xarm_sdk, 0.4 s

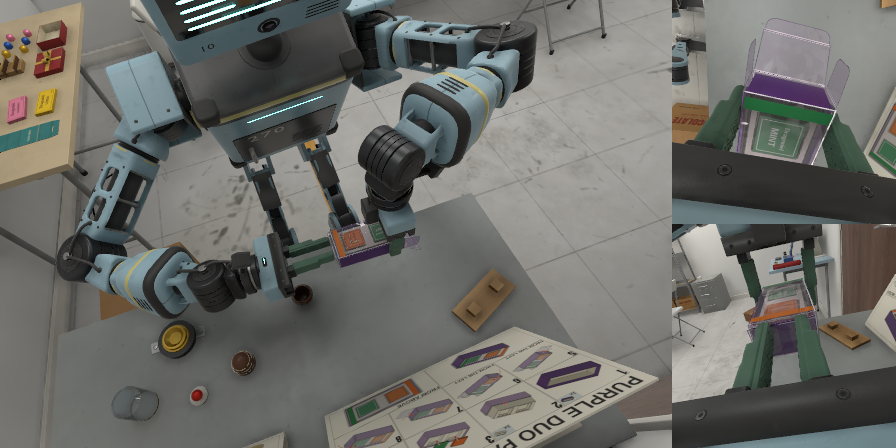R 495 -42 200, 10 100 1, 99 -10 4, 21. L 506 79 186, 1 0 -100, 99 -11 1, 62. Camera 807 -90 785, -51 13 -85, 38 92 -9
right.set_servo_cartesian([495.0, -41.8, 199.6, 72.5, -87.6, -168.1])
right.set_gripper_position(160)
left.set_servo_cartesian([506.4, 79.0, 185.6, 179.6, -0.2, 83.7])
left.set_gripper_position(481)

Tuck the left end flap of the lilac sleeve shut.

right.set_servo_cartesian([495.5, -36.2, 199.7, 71.9, -87.6, -167.5])
left.set_servo_cartesian([506.5, 79.2, 185.8, 179.6, -0.1, 83.7])
left.set_gripper_position(420)
